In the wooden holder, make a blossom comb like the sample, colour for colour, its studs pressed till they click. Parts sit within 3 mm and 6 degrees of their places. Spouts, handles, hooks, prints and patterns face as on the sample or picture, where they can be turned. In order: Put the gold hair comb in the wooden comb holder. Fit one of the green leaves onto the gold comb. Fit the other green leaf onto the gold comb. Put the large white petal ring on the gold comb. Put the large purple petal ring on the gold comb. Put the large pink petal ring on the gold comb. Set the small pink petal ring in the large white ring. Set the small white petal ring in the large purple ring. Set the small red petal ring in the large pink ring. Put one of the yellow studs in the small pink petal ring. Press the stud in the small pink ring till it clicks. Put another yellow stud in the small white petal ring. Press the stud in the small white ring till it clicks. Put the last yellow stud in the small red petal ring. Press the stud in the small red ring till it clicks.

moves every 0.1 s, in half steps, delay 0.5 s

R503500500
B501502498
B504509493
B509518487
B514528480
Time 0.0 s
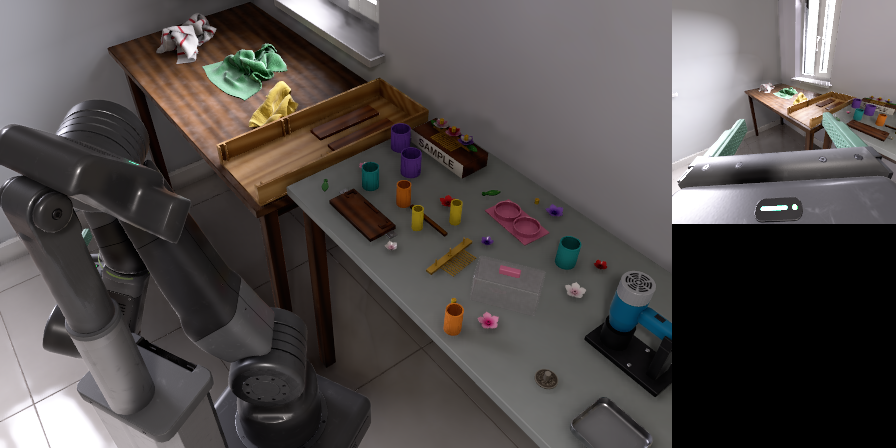C543 R394694457505507600600495495110e428607397

B518536474
B521543468
B524548464
B527553460
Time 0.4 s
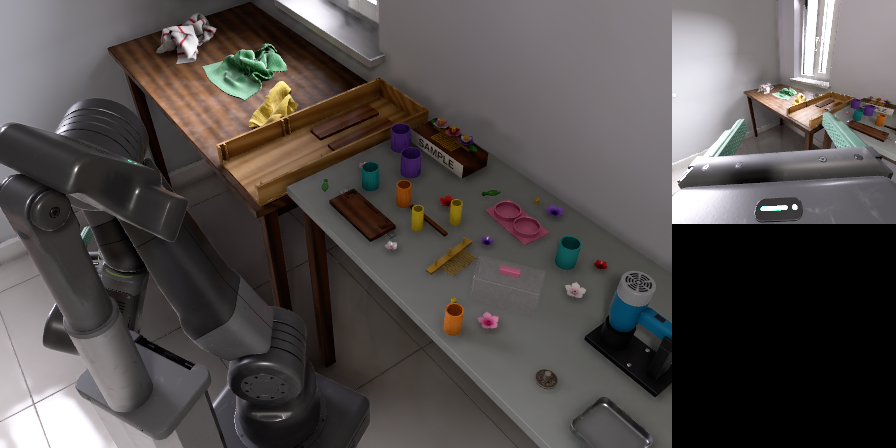C543 R394694461507507600600495494110e426607401

B530557457
B531559455
B532560455
B532560455
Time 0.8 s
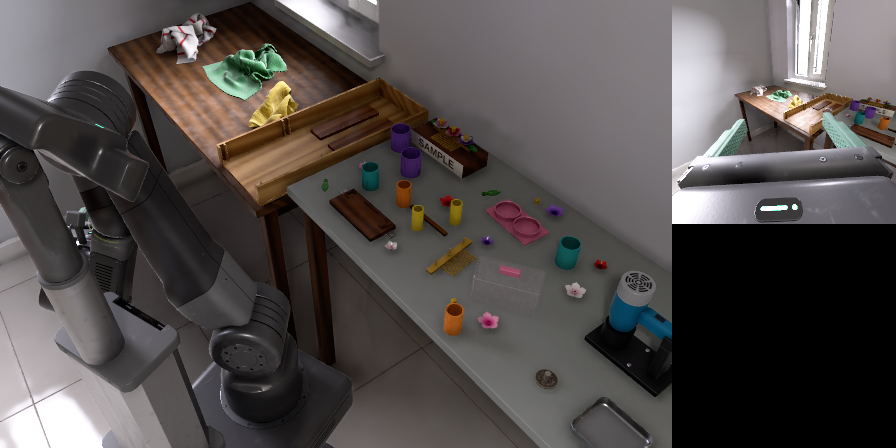C543 R390694483516507598599495484110e417607420

B531559456
B528555458
B526551461
B523546466
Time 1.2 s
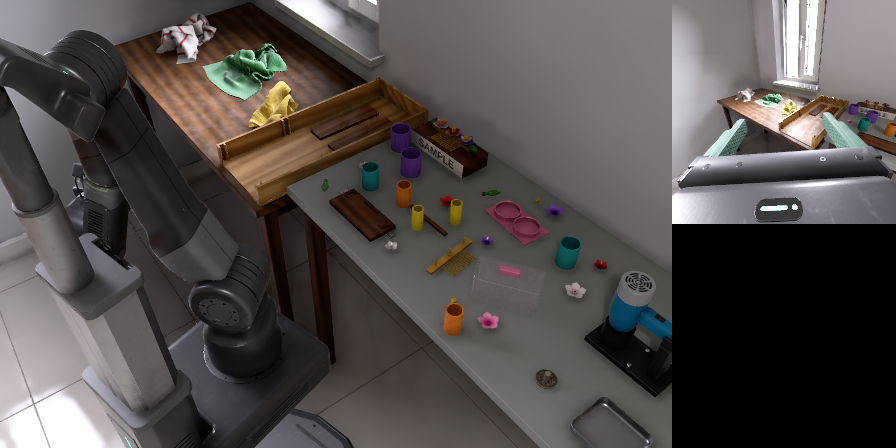C543 R389694516529507595596495471110e407607450

B520539471
B516531476
B512523482
B507515489
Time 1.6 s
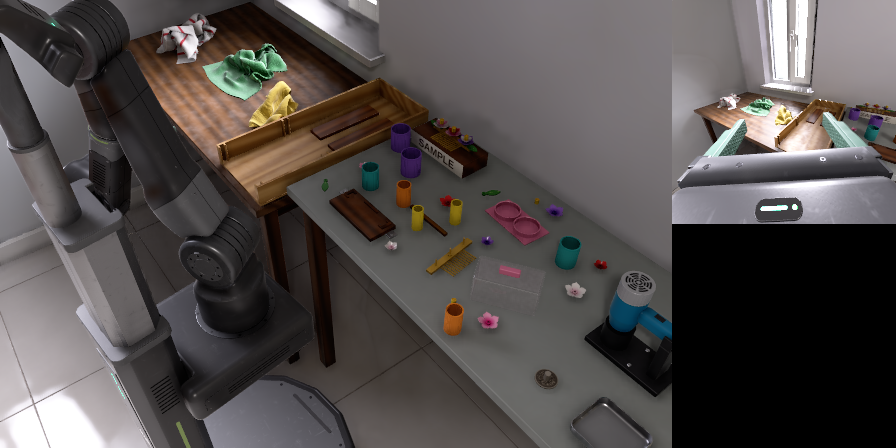C543 R392694547541507591591495459110e402607479

hold
hold
hold
hold
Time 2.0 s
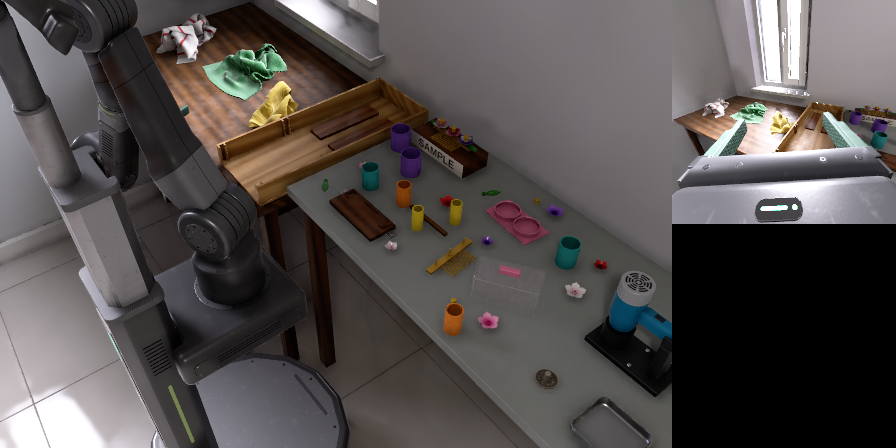C543 R396694564547507588588495453110e401607494

hold
hold
hold
R518500503504504505500
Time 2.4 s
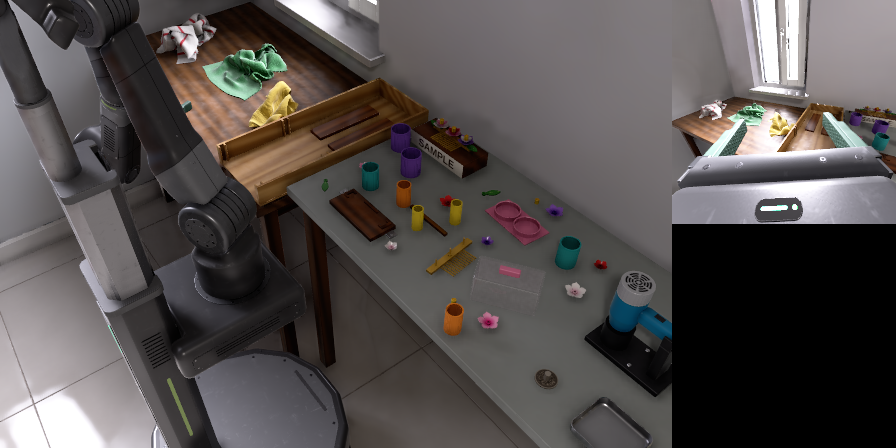C543 R397694567548507587588495452110e400607498

R536500506506508511500
R559502508510514515500
R576502510512520521500
R583504509515524524500
R586504507516524526500
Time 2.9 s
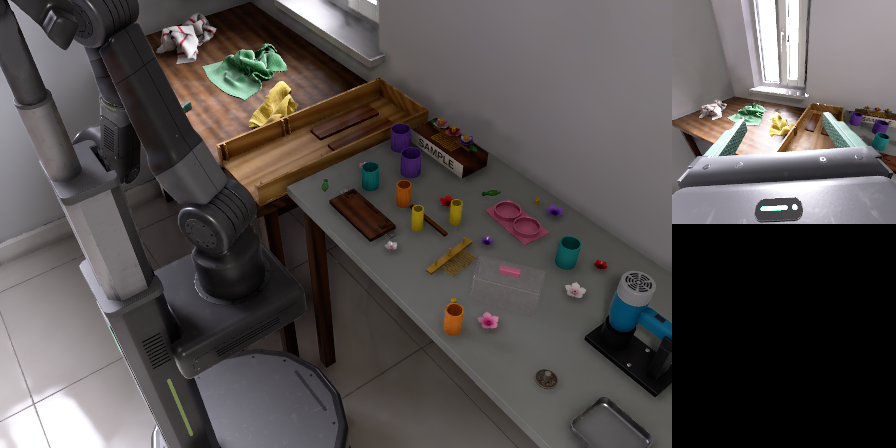C543 R397694567548507587588495452110e400607498

R585504505516524526500
R583506504516524526500
R582506502516522526500
R580506499518522524500
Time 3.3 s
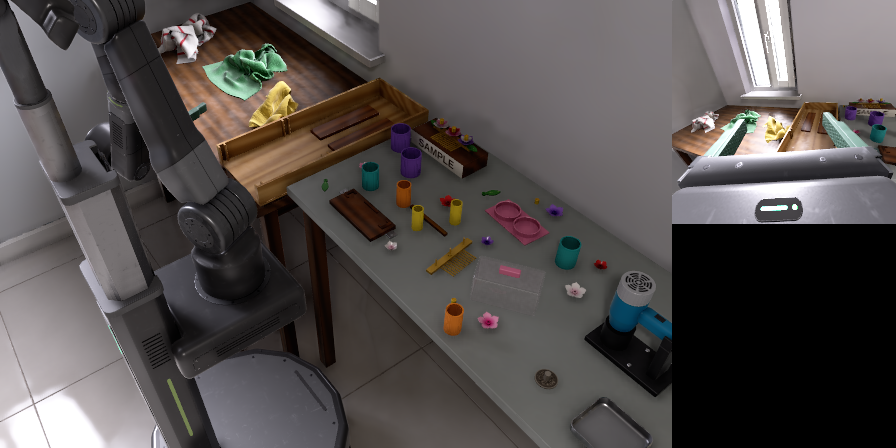C543 R408695569556507583582508444110e403607501

R580506496516524523500
R577506496515524524500
R576506491516524526500
R574506488516524526500
